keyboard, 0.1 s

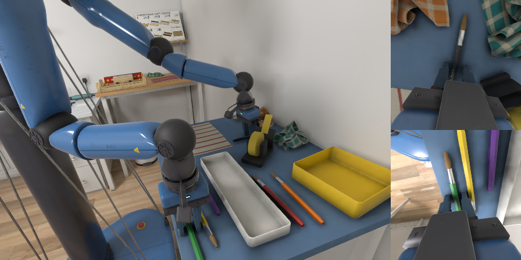R -53 384 315, 0 100 0, 96 0 29, 28. L 190 382 728, 16 99 6, 33 0 -94, 35. Base. Camera 397, -4 42 91, 100 10 0

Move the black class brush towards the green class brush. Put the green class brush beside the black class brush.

R> x21 L> a1 x28
